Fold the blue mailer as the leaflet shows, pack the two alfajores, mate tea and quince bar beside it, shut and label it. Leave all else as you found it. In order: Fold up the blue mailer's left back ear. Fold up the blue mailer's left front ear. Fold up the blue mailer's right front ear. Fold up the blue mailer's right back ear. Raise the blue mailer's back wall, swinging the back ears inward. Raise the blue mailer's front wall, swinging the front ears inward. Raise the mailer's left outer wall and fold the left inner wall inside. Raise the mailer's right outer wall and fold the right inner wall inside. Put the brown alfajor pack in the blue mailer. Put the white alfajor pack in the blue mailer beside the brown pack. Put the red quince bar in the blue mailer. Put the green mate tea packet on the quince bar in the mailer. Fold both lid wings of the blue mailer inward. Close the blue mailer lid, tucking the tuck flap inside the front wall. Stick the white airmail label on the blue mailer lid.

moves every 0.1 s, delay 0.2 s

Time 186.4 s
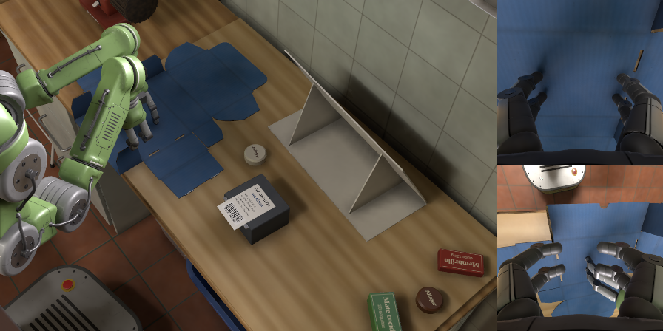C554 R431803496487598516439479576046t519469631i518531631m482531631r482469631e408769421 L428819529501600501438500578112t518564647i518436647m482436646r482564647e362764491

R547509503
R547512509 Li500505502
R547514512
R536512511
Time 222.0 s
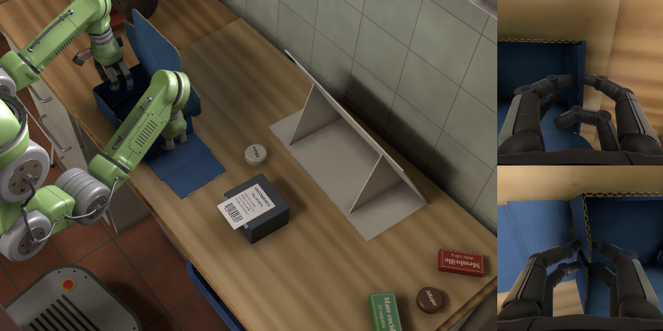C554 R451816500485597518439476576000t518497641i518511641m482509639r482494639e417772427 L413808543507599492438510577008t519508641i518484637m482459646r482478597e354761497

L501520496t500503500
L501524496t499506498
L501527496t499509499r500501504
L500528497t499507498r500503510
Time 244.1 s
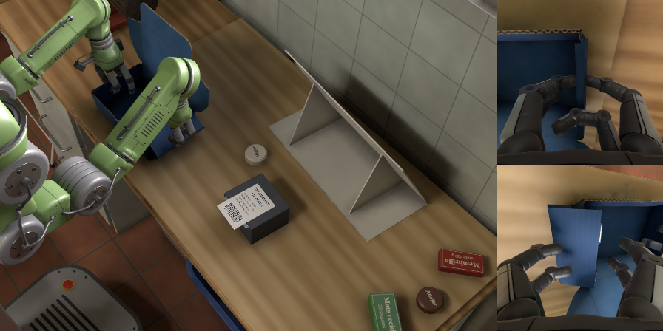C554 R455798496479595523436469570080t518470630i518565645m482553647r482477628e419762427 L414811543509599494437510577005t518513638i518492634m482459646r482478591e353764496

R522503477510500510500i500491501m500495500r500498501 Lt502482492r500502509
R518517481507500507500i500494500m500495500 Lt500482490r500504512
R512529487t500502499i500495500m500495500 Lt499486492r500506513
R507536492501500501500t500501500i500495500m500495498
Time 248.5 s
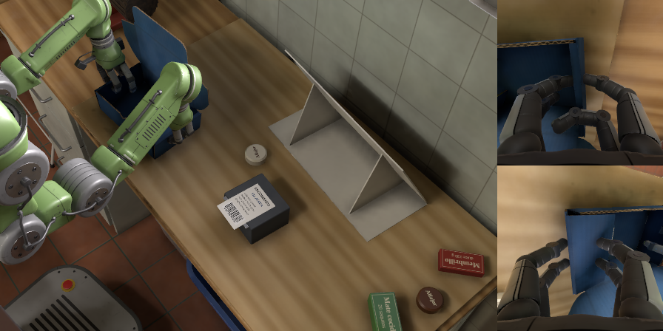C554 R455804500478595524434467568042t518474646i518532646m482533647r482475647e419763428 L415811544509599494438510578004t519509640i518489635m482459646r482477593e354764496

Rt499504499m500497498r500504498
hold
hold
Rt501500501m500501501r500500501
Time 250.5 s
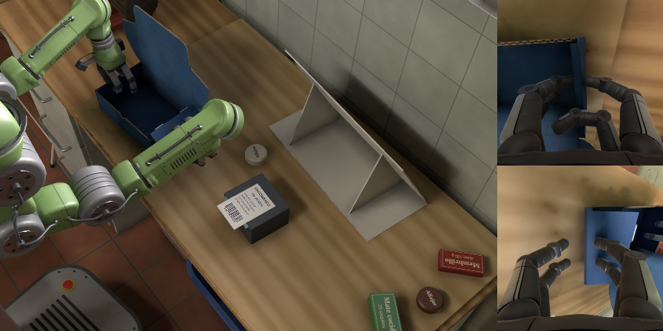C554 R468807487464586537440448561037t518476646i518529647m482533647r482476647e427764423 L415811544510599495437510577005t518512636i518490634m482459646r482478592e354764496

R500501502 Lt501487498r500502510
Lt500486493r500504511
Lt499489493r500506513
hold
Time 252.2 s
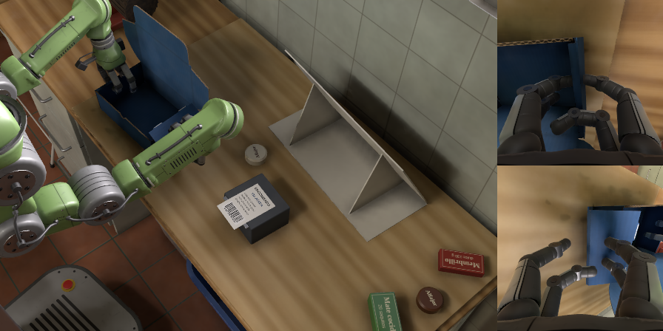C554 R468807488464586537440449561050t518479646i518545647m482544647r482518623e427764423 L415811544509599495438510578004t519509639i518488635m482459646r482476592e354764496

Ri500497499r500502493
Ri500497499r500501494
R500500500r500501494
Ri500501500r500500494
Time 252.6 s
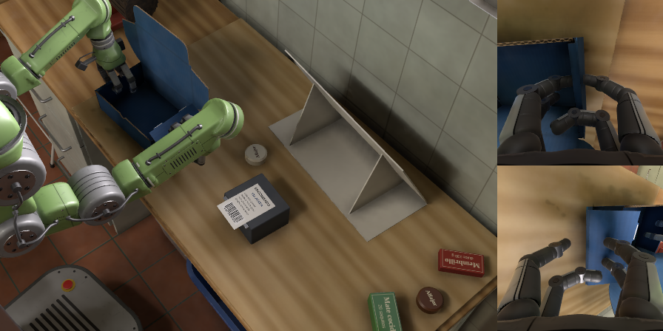C554 R468807488464586537440449561048t518479646i518543647m482544647r482522614e427764423 L415811544509599495438510578004t519509639i518488635m482459646r482476592e354764496

R500500500i500502501r500500494
Rr500500494
Rr500500494
Rt500505497r500500494
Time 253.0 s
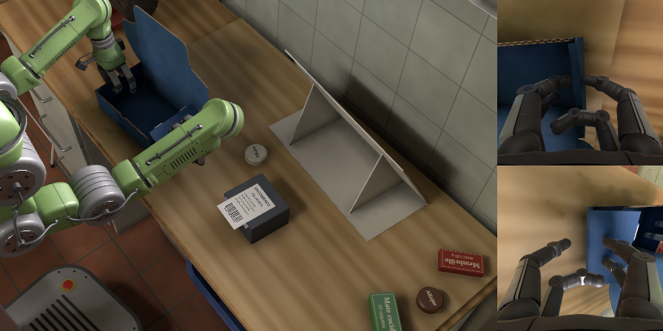C554 R468807488464586537440449561048t518479647i518543647m482544647r482523607e427764423 L415811544509599495438510578004t519509639i518488635m482459646r482476592e354764496

R495501505502501502500r500499494
R487502512506501506500t500504497i500501500r500499495
R481503518507501506500t500503497
R480502520t500503497
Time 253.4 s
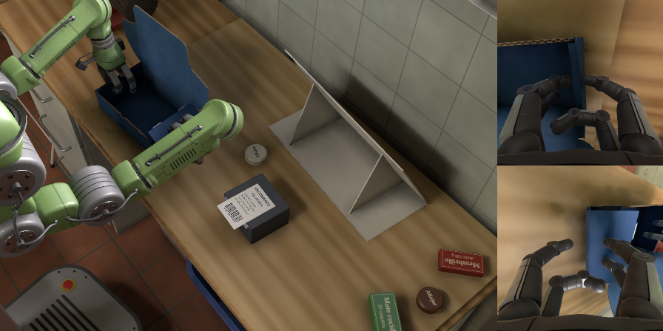C554 R466807489462584539442446561045t518483644i518543647m482544647r482522599e427764423 L415811544509599495438510578004t519509639i518488635m482459646r482477592e354764496

R482502519498500498500t500503497
R484503517495500495500t500502498
R487503514493500493500t500502497
R490503511491500492500t500500497
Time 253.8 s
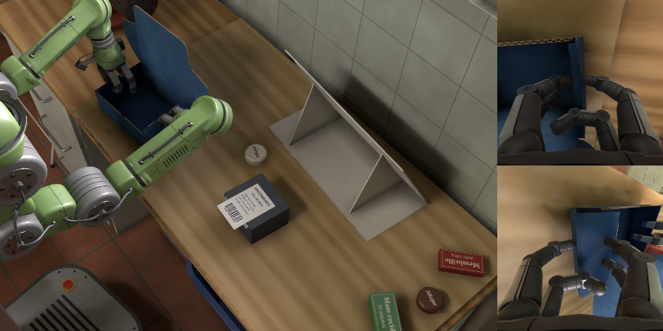C554 R459808497461582541443443560042t518486640i518544647m482544647r482522597e424766424 L415811544509599495438510578004t519509639i518488635m482459646r482477592e354764496

R493502508490500490500t500497498i500499500
R495502505489500489500t500495498
R497502504488500489500t500495498
R497501503488500489500t500503497i500498500
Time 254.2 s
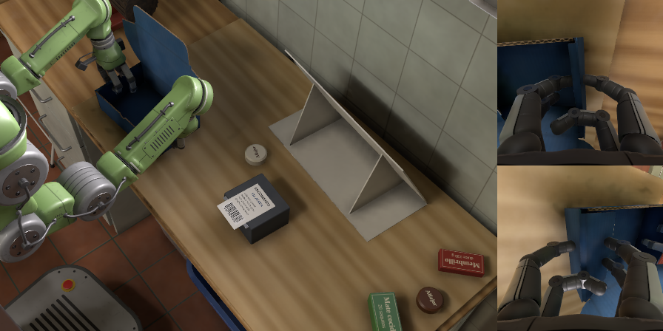C554 R455809501472592529437460566043t518486637i518544647m482544647r482522597e421765427 L415811544509599495438510578004t519509639i518488635m482459646r482477592e354764496

R497501503488500489500t500505500r500500501
R498500503488500489500r500500502
R498501503491500491500t500502502r500500503
R498501502495500495500t500502501
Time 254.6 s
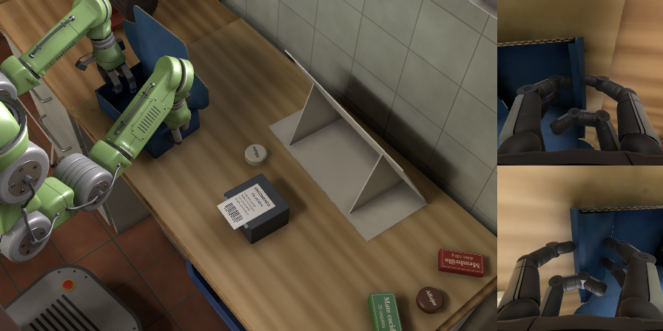C554 R455809501488598513432483571040t518487635i518543647m482544647r482522597e419763431 L415811544509599495438510578004t519509639i518489635m482459646r482477592e354764496

Rt500505497i500501500
R500502501t500507495i500502500r500500501
Rt500506495r500499500
R499501502501499502500t500506495i500502500r500499499
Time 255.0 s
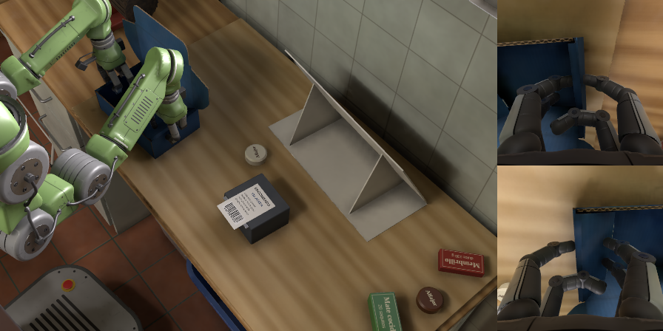C554 R454809501495600506431492572040t518488637i518543647m482544647r482522598e418762434 L415811544509599495438510578004t519509639i518489635m482459646r482477592e354764496

R498498502501498503500r500498500
R498497503501498502500
Lt499501500r500502509
Lt499500497r500504511
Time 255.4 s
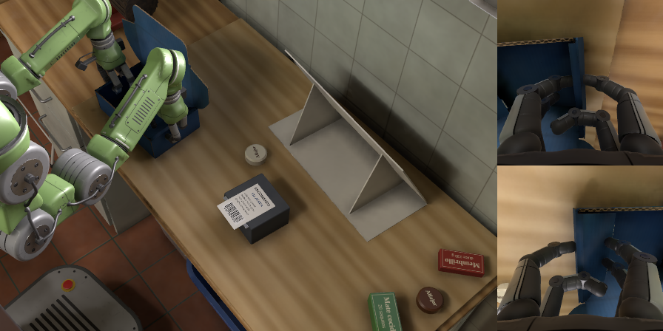C554 R454809501493600507430490571041t518489635i518545647m482544647r482522596e418762434 L415811544509599495438510578004t519509639i518489635m482459646r482477592e354764496

Lt499501497r500505512
Lt500500496r500506513
Lt500497495r500507513
Rt500500503i500484500r500501503 Lt501492494r500507513
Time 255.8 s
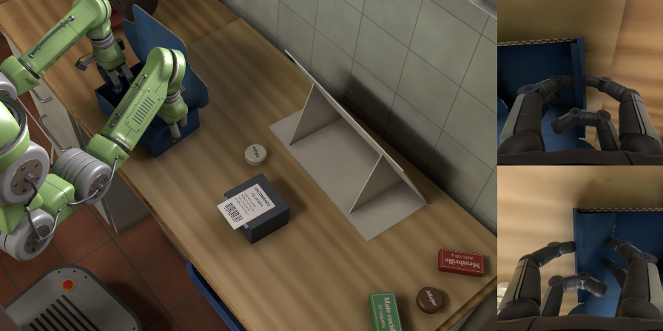C554 R454808501493599507429490570041t518489635i518545647m482544647r482521596e418762434 L415811544510599495437510577006t518513638i518490634m482459646r482478593e354764496

R499500502i500487502r500501505
Rt500505501i500481498r500501505 Lt500497503r500500505
R499500501500500501500t500511496i500481497r500500501 Lt500493503r500499506
Rt500515492i500481496r500500498 Lt500490502
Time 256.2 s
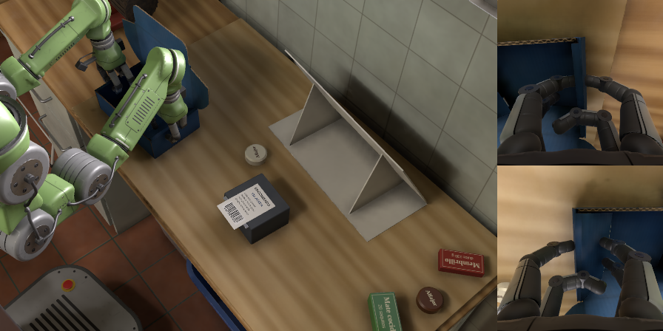C554 R454808501493599507430490570032t518486639i518534648m482544647r482522600e418762434 L415811544510599495437510577005t519512637i518491634m482459646r482478592e354764496

Rt500515492i500482495 Lt500487498r500500507
Rt500515492i500482494r500500498 Lt500486494r500502510
Rt500514492i500482494r500499498 Lt500489493r500505512
Ri500483493
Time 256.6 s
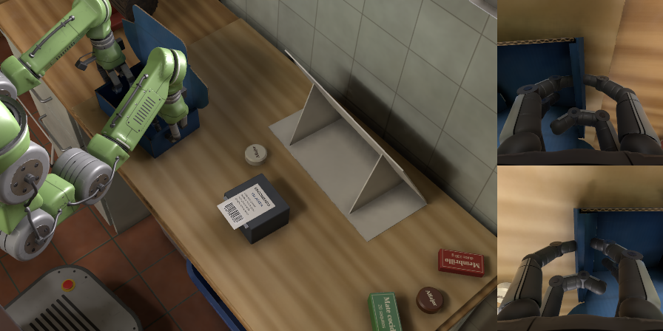C554 R454808501492599507429490570015t518491637i518521645m482544647r482522598e419762434 L415811544509599495437510577004t518509640i518489635m482459646r482476592e354764496

hold
hold
hold
hold
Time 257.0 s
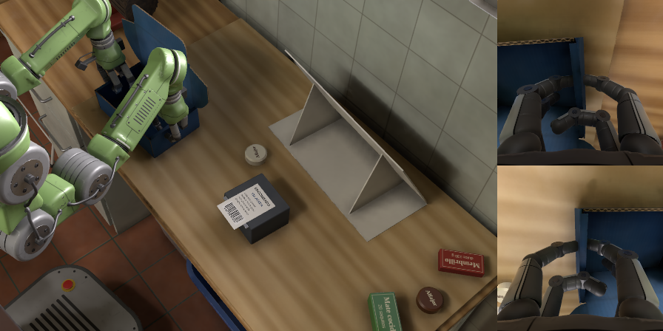C554 R455808501492599507429490570005t518492636i518513643m482544647r482521596e419762434 L415811544509599495438510578004t518509639i518489635m482459646r482477593e354764496

hold
R498504503
R499507502
R498509503
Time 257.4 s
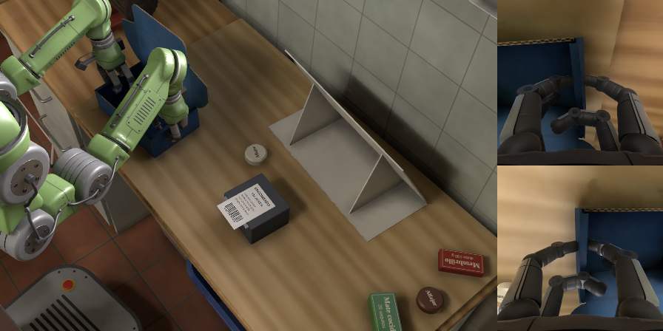C554 R455809501492599507429490570004t518493635i518513643m482544647r482521596e419762433 L415811544509599495438510578004t518509639i518489635m482459646r482477592e354764496

R498510503t500496505r500500503
R497513503r500500505
R498516503t500495505r500500507
R498518502t500498501r500499508
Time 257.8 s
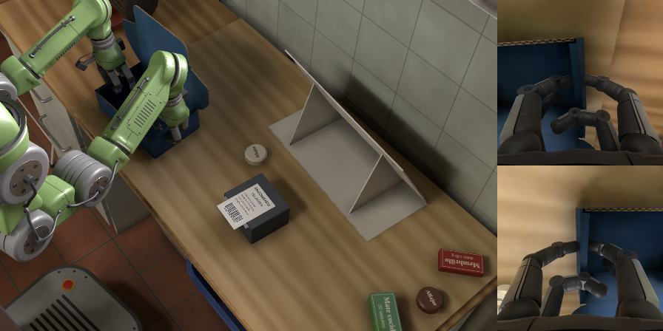C554 R455810501492599508429489570005t519492637i518513642m482544647r482522595e419763433 L415811544509599495438509578004t518510639i518489635m482459646r482477592e354764496

R498521501t500502496r500498509
R498524500r500495512
R498526500
R498526500
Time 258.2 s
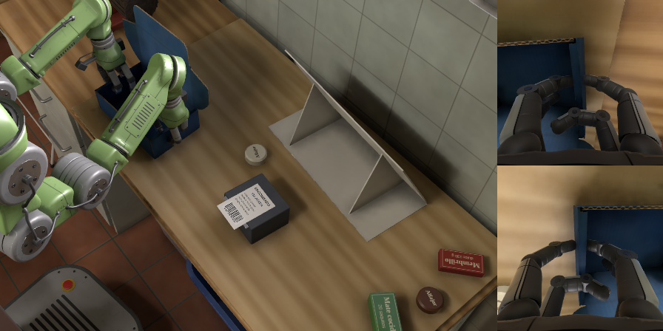C554 R455811501494599510430488570006t519488638i518510641m482544647r482524591e418764433 L415811544509599495438509578005t518510639i518489635m482459646r482477593e354764497

Rt500502502r500498509
Rt500505501r500496511
Rt499508500r500494514
Rt499509497r500494514
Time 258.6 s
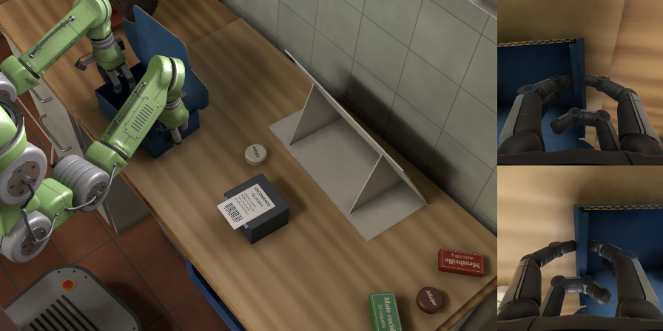C554 R455812501495599512430488570005t519490638i518511641m482544647r482523586e418765432 L415811544509599495438509578005t518510639i518489635m482459646r482477593e355764497

Rt500510494r500495514
R497522501t500507496i500493498r500496511 L499511498498499502500t500501501i500512493r500501504
R496517501t500502499i500497499r500498505 L498507497497494503500t500500501i500504498r500501501
R496510502t500499501i500499500r500499503e501503504 L498504495496490504500t500500499i500499500m500499500
R495503502t500498501i500501500m500502500r500499504 L499503496496492503500t500499498i500498500m500498500r500502501
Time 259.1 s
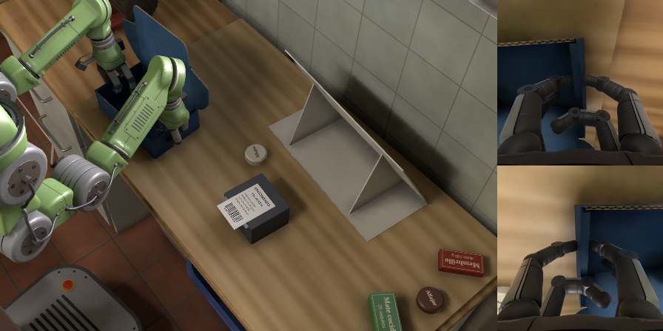C554 R455812501494599511430488570004t518491638i518512641m482544647r482522584e418765432 L415811544509599495437509577005t518510640i518489635m482459646r482477593e355764497

R495498503t500497500i500502499m500503500r500499505 L499500497t500499498i500496500m500497500r500503503
R496498502t500498499i500503499m500504500r500498504 L499487498498499499500t500499498i500496500m500497500r500504504
R497496500t500496495i500506496m500506500r500489520 L498472499497500497500t500503495i500492498m500493500r500514519
R498484498501500502500t500488493i500511494m500511500r500469537 L498463500496500497500t500510490i500490497m500488500r500535531
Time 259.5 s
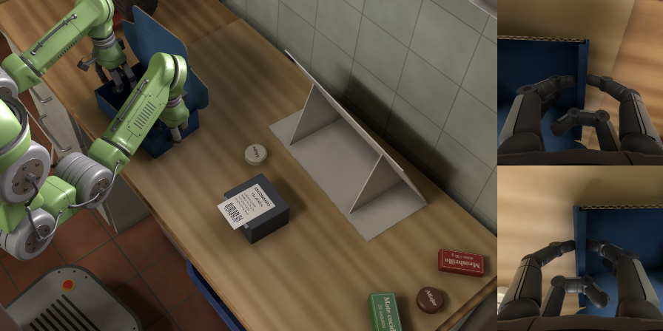C554 R455812502493599508430489570010t518487640i518513641m482545647r482520585e418765433 L415811543506599492430510570011t518515641i518488635m482457646r482478591e355762497

R499471497503500503500t500484490i500514493m500515500r500451541 L497465500496500497500t500516491i500487497m500483500r500540529
R501465497503500504500t500486496i500512495r500452529 L498478500t500512495i500489498r500529518
R502466498503500503500t500495499i500507496m500506499r500474511 Lt500504499i500493499m500493500r500521510
R501479498501500502500t500501500m500500499r500493502 Li500497499m500499500r500512506
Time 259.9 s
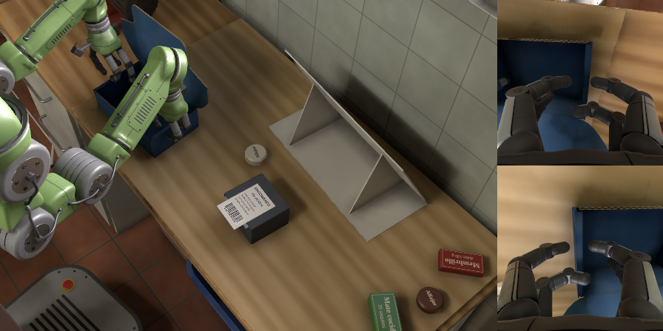C554 R454803502490599510430485570036t518472631i518524634m482559647r482487625e419759433 L414796543511599487430517569035t518527631i518476632m482443647r482511622e354753498

R500493499i500500499m500497500r500502500 Lm500503500
Rt500502499m500496500 L500500500m500504500r500505502
Rm500496500 Lm500505500
Rm500496500 Lm500505500
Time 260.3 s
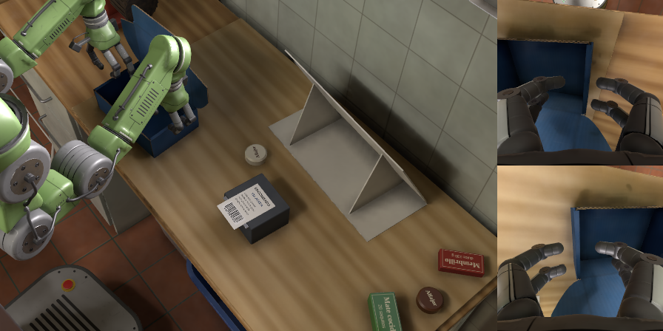C554 R455796501487598512430482570042t518471631i518528631m482561646r482471630e420755433 L414796543511599487430517569041t518529631i518472631m482440647r482525629e354753499

Rm500496500 Lm500505500
R499499498m500495500 L498499498m500505500
R498499498m500495500 Lm500504500
Rm500495500 Lm500504500
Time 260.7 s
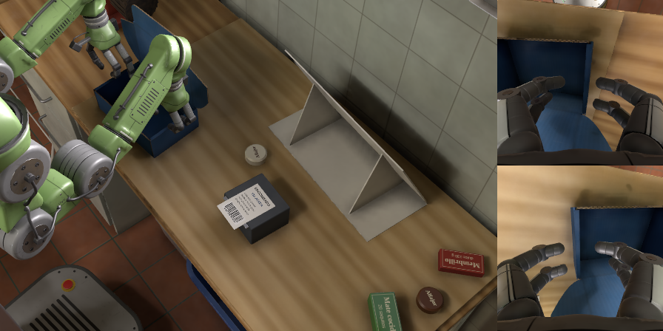C554 R455796501487598512430483570041t518472630i518528631m482555646r482472630e420755433 L414796543511599487430517569041t518528631i518472630m482446647r482528630e354753499

Rm500495500 Lm500505500
Rm500495500 L499500499m500505500
Rm500495500 Lm500505500
Rm500495500 Lm500505498
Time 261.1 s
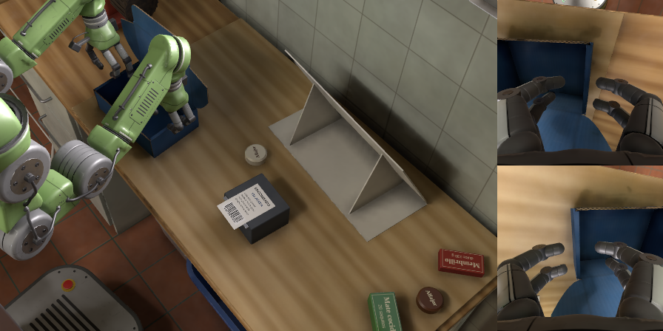C554 R454795501487598512430483570041t518472630i518528631m482549646r482472630e420755433 L414796543511599487430517569041t518529631i518472630m482452647r482528630e354753498

Rm500495498 Lm500505497
Rm500495496 Lm500505495
Rm500495495 Lm500504494
Rm500496494 Lm500504494
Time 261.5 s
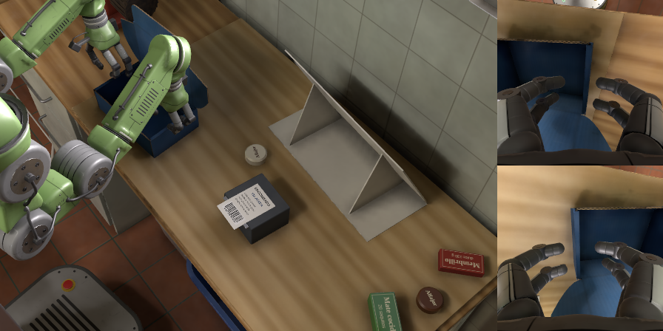C554 R454795501487598512430483570041t518472630i518528631m482541644r482472630e420755433 L414796543511599487430517569041t518529631i518472630m482460643r482528630e354753498

Rm500496494 Lm500504494
Rm500496494 Li500500501r500501501
Rm500496494 Lt500505506i500494507m500496502r500507507
Rm500496494 Lt500520515i500479515m500482510r500521515
Rm500496495 Lt500532515i500469515m500470510r500531515
Rm500496497 Lt500534509i500466509m500473507r500534509
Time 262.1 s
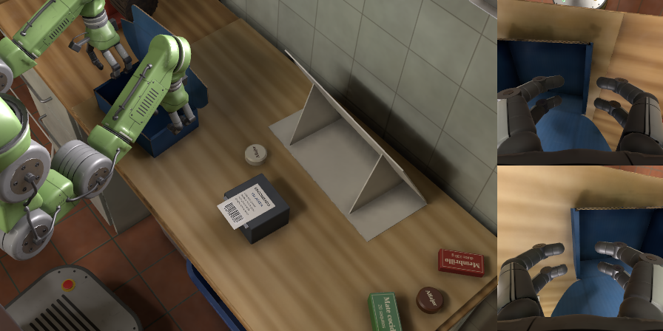C554 R454796501487598512430483570041t518472630i518528631m482534634r482472630e420755433 L414796543511599487430517569048t518532635i518468635m482461638r482532635e354753498

Rm500496499 Lt501526502m500479501r500522503
Li500485499r500515499
Lr500507499
Lt500502499
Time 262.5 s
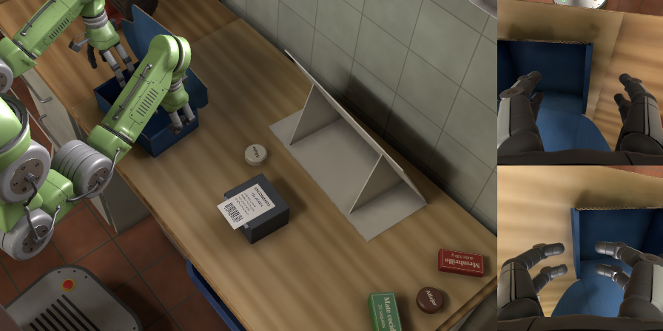C554 R454796501487598512430483570041t518472630i518528631m482529631r482472630e420755433 L414796543511599487430517569123t518570648i518431647m482429647r482569647e354753498

Rt500500501r500499501 Li500499500
Rt500494507i500506506m500506507r500493507
Rt500480515i500521515m500521515r500479515
Rt500464515i500532515m500531515r500469515
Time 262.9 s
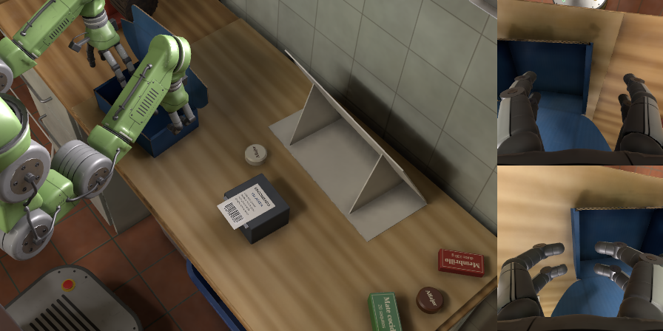C554 R454796501487598512430483570041t518471631i518528631m482528631r482472631e420755433 L414796543511599487430517569126t519574647i518426646m482426646r482574646e354753498

Rt500464508i500534509m500534509r500466509
Ri500523503m500522503r500478503
Rt500488499i500515500m500515500r500485500
Ri500507499r500493499
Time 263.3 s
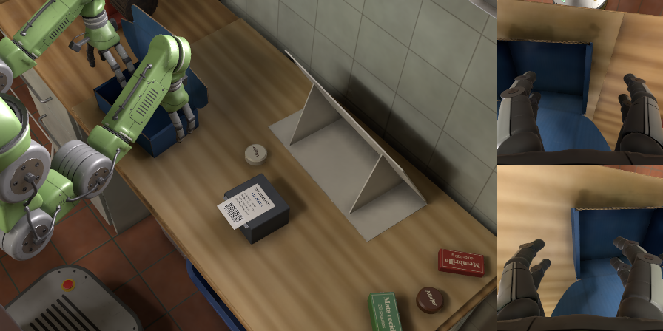C554 R454796501487598512430483570115t518434647i518564647m482564647r482436647e420755433 L414796543511599487430517569126t519574646i518426646m482426646r482574646e354753498

hold
L495498500t500496500i500504500m500504500r500496500
L478495504t500490500i500509500m500510500r500490500
L462492508t500488500i500512500m500512500r500488500
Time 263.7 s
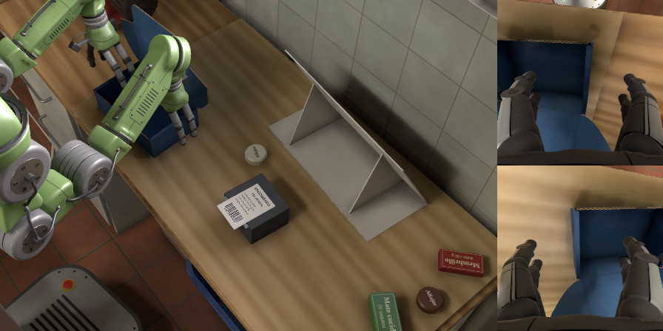C554 R454796501487598512430483570126t518426647i518574647m482574647r482426646e420755433 L413796543511599487430517569126t519573646i518427647m482427646r482573646e354753498

L454491509t500490500i500511500m500512500r500488500e479502495
L456491509t500493500i500511500m500512500r500488500e482504497
L474495505t500494500i500511500m500512500r500488500
Lt500495500i500512500m500512500r500488500
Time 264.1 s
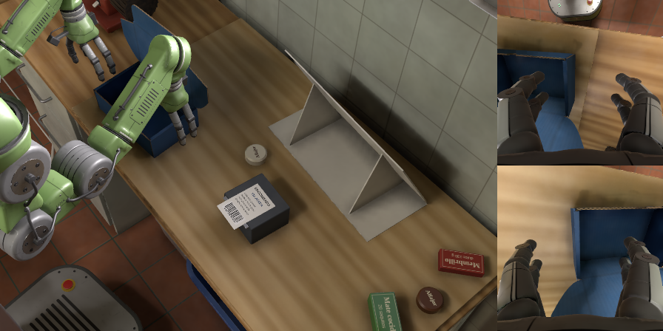C554 R454796501487598512430482570126t518426647i518574646m482574647r482426646e420755433 L398793546512598487430517569105t519560647i518439647m482440647r482560647e347753496

L500500499t500494500i500511500m500510500r500490500
Lt500493500i500505500m500505500r500495500
Lt500492500i500504500m500504500r500496500
R499499498 Lt500497500i500501500m500501500r500499500
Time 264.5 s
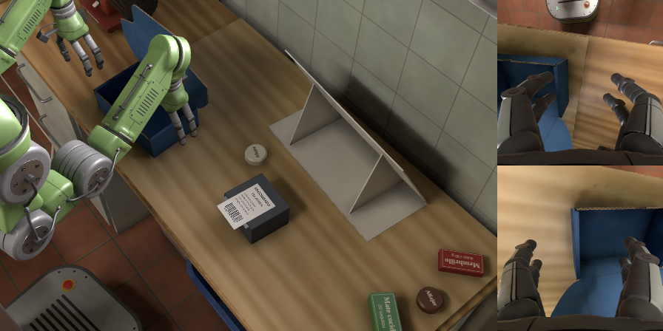C554 R454796501487598512430483570126t518426647i518574646m482574647r482426646e420756433 L394792547511598487430517569084t519553647i518453647m482454647r482547647e344753496

Lt500495500i500515499m500515499r500485499 B500494504
Lt500501500i500501500m500501500r500499500 B500483511
Lt500499500i500501500m500501500r500499500 B500471519
Lt500497500i500494500m500494500r500506500 B501459527
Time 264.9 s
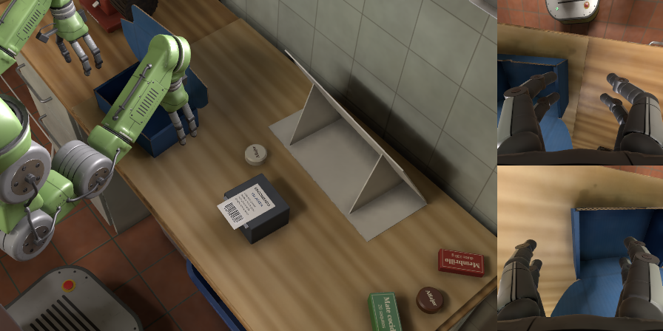C554 R454795501487599512430483569126t518426647i518574646m482574647r482426646e420756433 L394792547511598486430518569070t519547647i518460646m482461646r482539646e345753495

Li500497500 B501450533
B502443537
B502441539
B502441540
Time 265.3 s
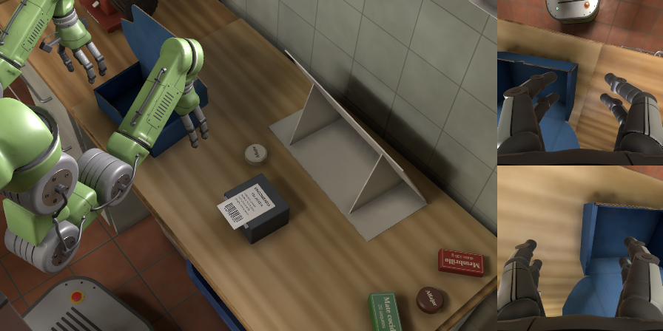C554 R462796498486598511424483563126t518426647i518574646m482574647r482426646e432756427 L398792538512599488424517563072t519544647i518457647m482457646r482543646e352753484

B501444538
B501450534
B501458528
B501468521
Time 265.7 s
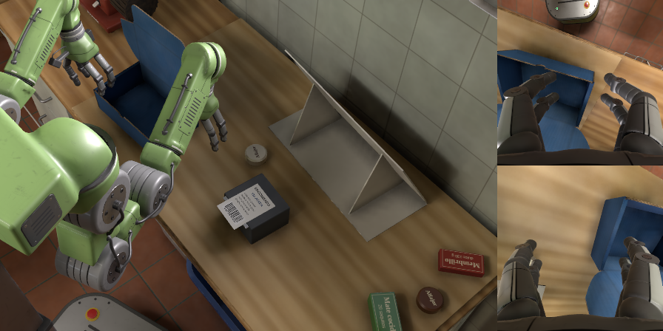C554 R474796494485598509417482553126t518426647i518574646m482574647r482426646e455756420 L405792526513599489417517553071t519544647i518456647m482457646r482543646e367753465

B500480513
hold
hold
R499498498500501499500t501501500i500499500m500499500r500501500 B500500500
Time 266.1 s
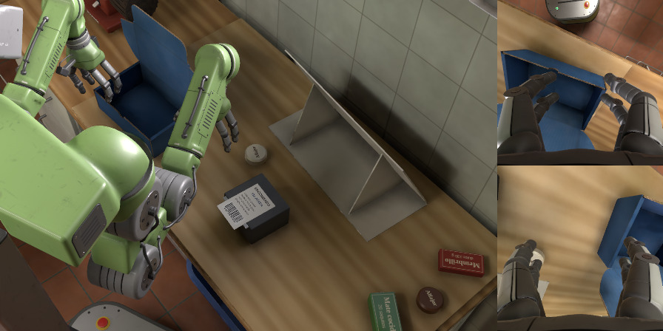C554 R479796493484598508415482549126t518426647i518574646m482574647r482426646e462756419 L409792522514599490414517549071t519544647i518456647m482457646r482543646e373753460

R518497485500506498500t501507500i500494500m500494500r500507500e504503491
R540495471499512498500t500512500i500488500m500488500r500512500e507504485
R549494464499514498500t500511500i500488500r500512500e508504484
R549494463499515497500t500509500i500489500m500490499r500511500e508505486 Le501499501
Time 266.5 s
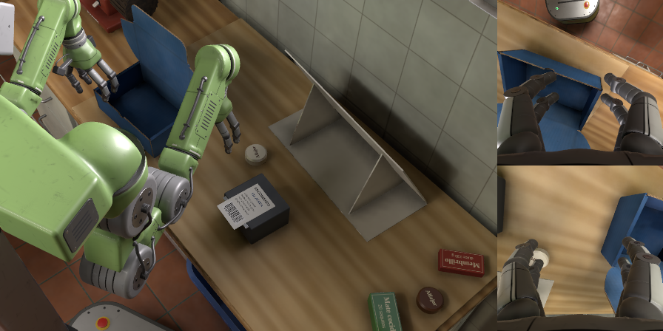C554 R482795490487599509417484554124t519430647i518570647m482570647r482431647e462756417 L406792523514598490415518549071t519544647i518456647m482457646r482543646e373753460

R547495464499515496500t500506500i500489500m500490499r500512500e508503486
R545495465498515496500t500505500i500489500m500489500r500512500e508501489 Le500499501
R544498464498515496500t500505500i500489500m500488500r500512500
R544500463498515496500t500507500i500496500m500490500r500505500
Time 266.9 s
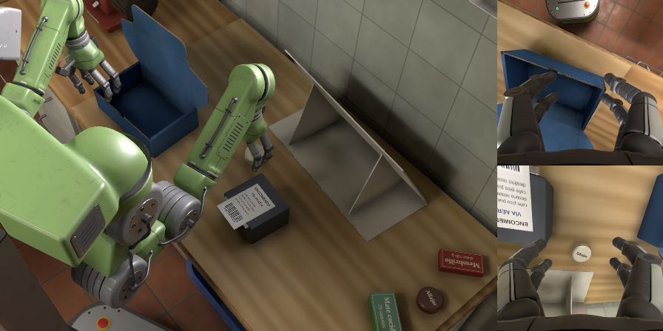C554 R506792473493599510433488573095t518443647i518553647m482554647r482448647e467758409 L408792522514599490414517549071t519544647i518456647m482457646r482543646e373753459

R544503462499514496500t500508500i500495500m500495500r500505500
R544504461499514496500t500508500i500496500m500497500
R544504460498515496500t500499500i500494500m500494500r500506500
R544503461498515496500t500512499i500477497m500476497r500524497
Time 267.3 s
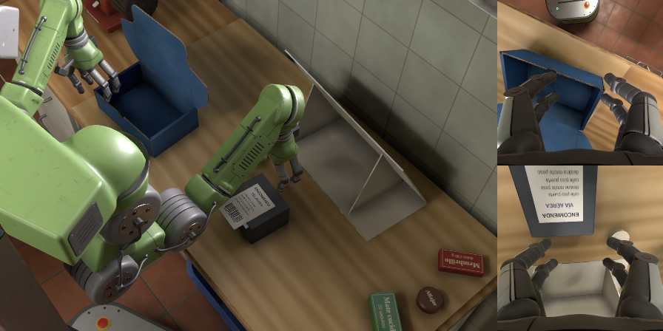C554 R523793459500600510447492585081t518451647i518547647m482546647r482454647e469759405 L407792522514598490414517549071t519544647i518456647m482457646r482543646e373753459

R543503462499515496500t500502500i500499500m500499500r500501500
R543504462499515496500t500504500i500498500m500499500r500501500
R544504462498515495500t500498500i500510501m500512501r500488501
R544503462498515495500i500506500
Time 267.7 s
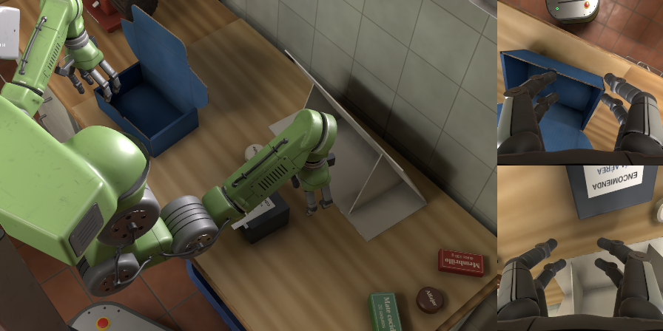C554 R542795442506600507467495594063t518457647i518536646m482535646r482466646e475761402 L408792522514598490414517549071t519544647i518456647m482457646r482543646e373753459

R543503462499515496500
R543503462499515496500
R544503462499514495500
R544503462499514495500
